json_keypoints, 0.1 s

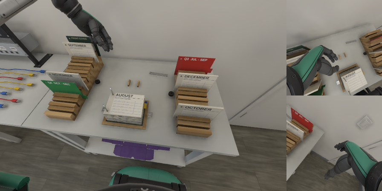R 404 -404 258, 1 1 -100, 100 0 1, 96, tips 15 -12 123, 21 106 124, 4 106 125, -13 107 122, -28 104 102. L 549 219 208, -47 -49 -73, -85 5 52, 18, tips 15 -31 124, 24 -63 126, 7 -63 125, -10 -40 66, -22 -39 60. Base. Head 8 45. Camera 143 11 465, 59 10 -80, 14 -99 -2
{"right": {"points": [402.8, -405.4, 377.8, 346.0, -404.2, 257.3, 462.0, -403.6, 258.4], "thumb": [15.0, -12.0, 123.1], "index": [21.1, 105.6, 124.2], "middle": [4.0, 106.3, 125.3], "ring": [-12.5, 106.7, 121.6], "little": [-28.1, 104.4, 102.2]}, "left": {"points": [605.0, 278.2, 296.2, 532.5, 219.8, 218.2, 564.6, 218.0, 198.8], "thumb": [15.1, -30.6, 124.4], "index": [23.9, -63.3, 125.8], "middle": [6.6, -63.0, 125.1], "ring": [-9.9, -40.1, 66.0], "little": [-21.6, -38.7, 59.7]}, "base": [0.0, 0.0, 0.000], "head": [0.139, 0.785]}

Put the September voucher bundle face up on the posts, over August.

{"right": {"thumb": [14.9, -12.0, 123.1]}, "left": {"points": [619.7, 318.4, 318.3, 563.9, 258.9, 228.4, 598.6, 258.5, 214.8], "thumb": [14.9, -30.4, 124.2], "index": [23.9, -63.6, 125.8], "middle": [6.6, -62.8, 125.1], "ring": [-10.0, -40.2, 65.8], "little": [-21.3, -38.6, 59.7]}, "base": [0.2, 0.2, 0.000], "head": [0.140, 0.784]}
